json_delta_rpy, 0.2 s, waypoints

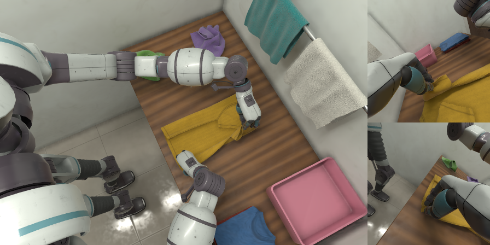R 417 -120 21, -1 2 -100, -7 100 2, 2, tips 21 45 154, 30 68 155, 6 69 154. L 711 -83 120, 2 -23 -97, -9 97 -23, 0, tips 22 -47 154, 31 -64 156, 5 -58 153. Base. Camera 328 -289 1148, 14 30 -94, 90 -43 0

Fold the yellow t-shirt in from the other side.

{"right": {"position": {"x": 0.0, "y": 2.2, "z": -2.0}, "rotation": {"roll": 0.0, "pitch": 0.0, "yaw": -0.1}, "grip": 0.00, "thumb": {"thumb_x": 0.0, "thumb_y": 6.0, "thumb_z": 0.0}, "index": {"index_x": 0.0, "index_y": -7.0, "index_z": -1.0}, "middle": {"middle_x": 0.0, "middle_y": -5.0, "middle_z": 0.0}}, "left": {"position": {"x": 0.2, "y": -0.1, "z": -0.3}, "thumb": {"thumb_x": 3.6, "thumb_y": -35.4, "thumb_z": -15.9}, "index": {"index_x": -3.4, "index_y": 24.7, "index_z": -11.8}, "middle": {"middle_x": 1.5, "middle_y": 8.4, "middle_z": -4.9}}, "base": {"forward": 0.0, "left": -0.2, "turn_left": 0.0}}
